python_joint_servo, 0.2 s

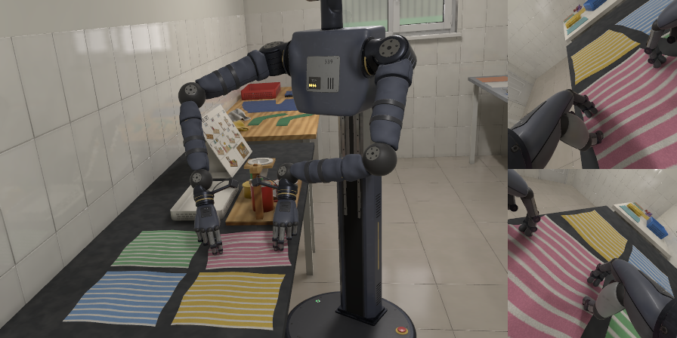R joints 74 33 -132 77 20 -1 74, 528 -156 15, -5 7 -100, 72 69 1, 28, tips 16 28 123, 23 71 125, 6 72 124, -10 40 64, -21 39 58. L joints 38 11 -95 90 3 -93 123, 409 -2 15, 5 -8 -100, -85 -53 -1, 34, tips 15 -23 125, 23 -72 126, 6 -71 125, -9 -40 64, -21 -39 58. Torso joints 844. Base. Camera 1483 842 706, -72 -62 -31, -63 77 -8
right.servo_j([1.286, 0.573, -2.296, 1.342, 0.350, -0.023, 1.296])
right.gripper.move(0.028)
right.move_thumb(0.016, 0.028, 0.123)
right.move_index(0.023, 0.071, 0.125)
right.move_middle(0.006, 0.072, 0.124)
right.move_ring(-0.010, 0.040, 0.064)
right.move_little(-0.021, 0.039, 0.058)
left.servo_j([0.669, 0.195, -1.653, 1.568, 0.060, -1.627, 2.144])
left.gripper.move(0.034)
left.move_thumb(0.015, -0.023, 0.125)
left.move_index(0.023, -0.072, 0.126)
left.move_middle(0.006, -0.071, 0.125)
left.move_ring(-0.009, -0.040, 0.064)
left.move_little(-0.021, -0.039, 0.058)
torso.move(0.844)
base.move(0.000, 0.000, 0.000)

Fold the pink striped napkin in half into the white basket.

right.servo_j([1.287, 0.571, -2.298, 1.340, 0.351, -0.021, 1.297])
right.gripper.move(0.010)
right.move_thumb(0.017, 0.041, 0.120)
right.move_index(0.022, 0.064, 0.124)
right.move_middle(0.006, 0.065, 0.123)
right.move_ring(-0.010, 0.040, 0.061)
right.move_little(-0.020, 0.039, 0.056)
left.servo_j([0.669, 0.192, -1.653, 1.566, 0.061, -1.627, 2.144])
left.gripper.move(0.031)
left.move_thumb(0.015, -0.026, 0.124)
left.move_index(0.023, -0.070, 0.125)
left.move_ring(-0.010, -0.040, 0.066)
left.move_little(-0.021, -0.039, 0.060)
